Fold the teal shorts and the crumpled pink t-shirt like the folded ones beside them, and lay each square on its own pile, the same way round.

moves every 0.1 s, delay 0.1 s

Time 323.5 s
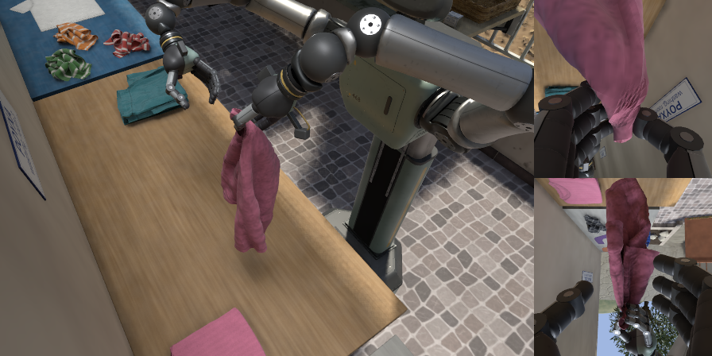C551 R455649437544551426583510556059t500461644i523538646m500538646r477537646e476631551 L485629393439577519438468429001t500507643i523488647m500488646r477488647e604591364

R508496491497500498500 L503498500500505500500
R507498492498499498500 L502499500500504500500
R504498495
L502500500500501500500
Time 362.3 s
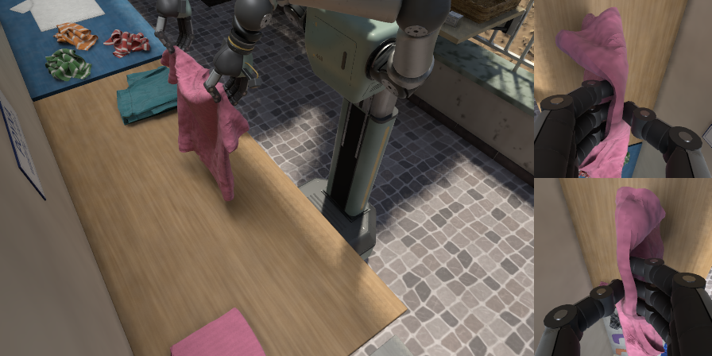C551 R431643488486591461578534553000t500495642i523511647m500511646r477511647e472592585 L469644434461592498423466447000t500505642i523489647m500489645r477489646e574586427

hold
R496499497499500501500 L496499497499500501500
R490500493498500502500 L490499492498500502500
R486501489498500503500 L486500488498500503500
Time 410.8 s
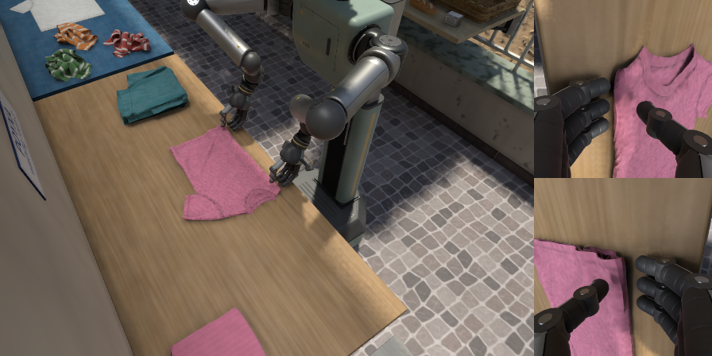C551 R457756534454583469568556547027t500476645i523521647m500521647r477521647e433657582 L506756461453583468432444454026t500523645i523479647m500479647r477479646e536653424

R506493504505500493500 L506492504505500493500e523494486
R506491503505500493500 L506490504505500493500
R505489502505500492500 L504489503505500493500
R503488501505500492500 L502489502505500492500
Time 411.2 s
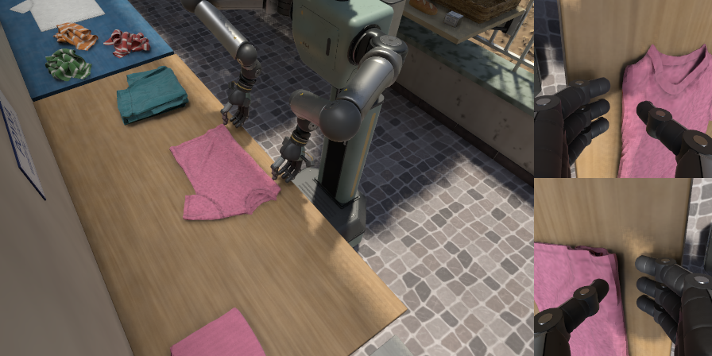C551 R460753535462589475574545550027t500476645i523521647m500521647r477521647e433652587 L509753463463589475426455450026t500523645i523479647m500479647r477479646e543649419

R501487501505500492500 L501488501505500492500
R499487499505500492500 L499487500505500492500
R498486498505500492500 L498486499505500492500
R498485498505500493500 L497485498505500492500
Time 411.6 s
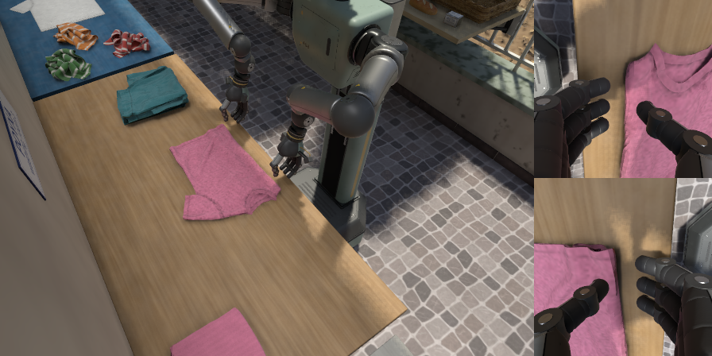C551 R460748535474595482579532553027t500476645i523521647m500521647r477521647e433646594 L509748463474595482422468447026t500523645i523479647m500479647r477479646e549644417

R497484497505500493500 L496484497505500493500
R496484497504500493500 L496484497505500493500
R495484497504500493500e503487506 L495484497504500494500
R495484497504500494500 L495484497504500494500e503484503
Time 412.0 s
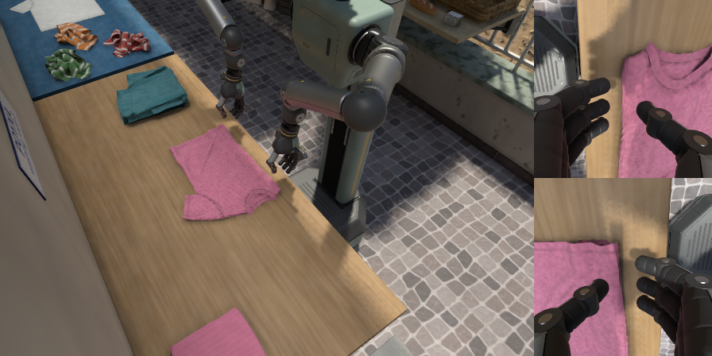C551 R459741534486598490582518555027t500476645i523521647m500521647r477521647e435639598 L507741462485598490418483445026t500523645i523479647m500479647r477479646e555637416

R495485496504500495500 L495485496504500494500e503483503
R494487496503500495500 L495486496503500495500
R495489497503500496500 L495489497502500496500
R496490498502500497500 L496490497502500497500
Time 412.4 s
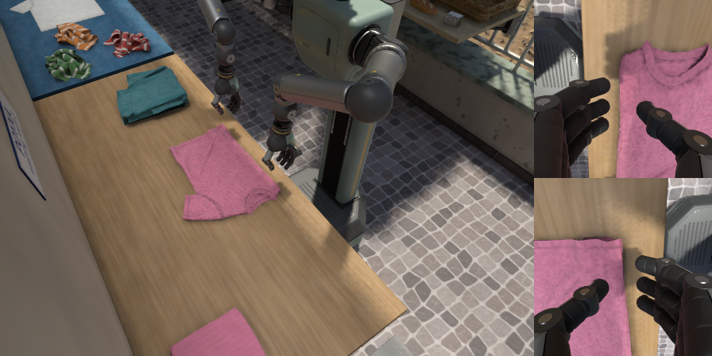C551 R457735532493600495583509556027t500476645i523521647m500521647r477521647e435636598 L505735461493600495417491444026t500523645i523479647m500479647r477479646e556632417

R498494499 L498494498
R500497500
R501499500500500500500
hold
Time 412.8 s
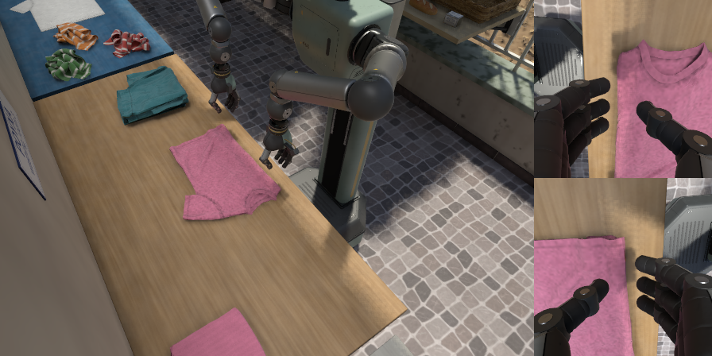C551 R455733532496600497583505556027t500476645i523521647m500521647r477521647e436634599 L504733460495600497417495444026t500523645i523479647m500479647r477479646e556631417

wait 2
R500500501
L500500500
hold
L501499500
